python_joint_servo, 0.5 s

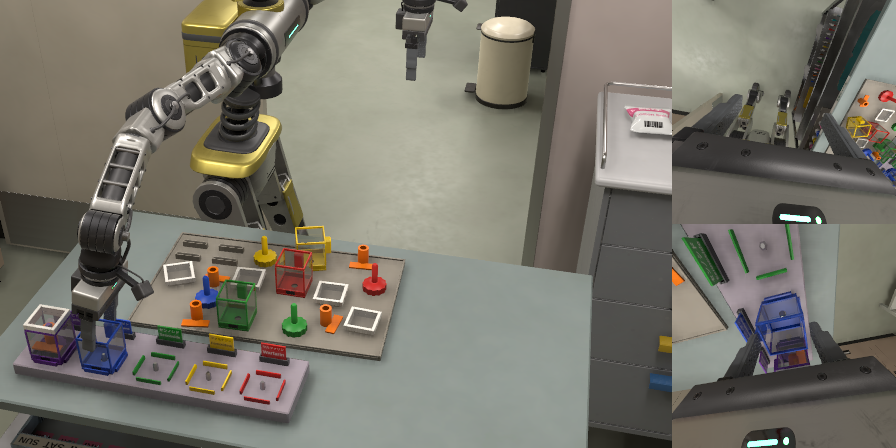R joints 48 104 -102 29 -47 77 -80, -5 -797 102, -17 0 -99, -1 -100 0, 69. L joints 121 3 -95 78 -59 94 -106, 400 -53 307, 0 0 -100, 0 -100 0, 110. Torso joints 458. Base. Camera 676 -1867 1123, -20 80 -56, 97 24 0
right.servo_j([0.833, 1.814, -1.786, 0.512, -0.823, 1.347, -1.399])
right.gripper.move(0.069)
left.servo_j([2.116, 0.054, -1.651, 1.354, -1.029, 1.643, -1.844])
left.gripper.move(0.110)
torso.move(0.458)
base.move(0.000, 0.000, 0.000)

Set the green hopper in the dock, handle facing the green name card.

right.servo_j([0.782, 1.838, -1.692, 0.516, -0.858, 1.384, -1.396])
left.servo_j([2.116, 0.053, -1.651, 1.353, -1.029, 1.643, -1.844])
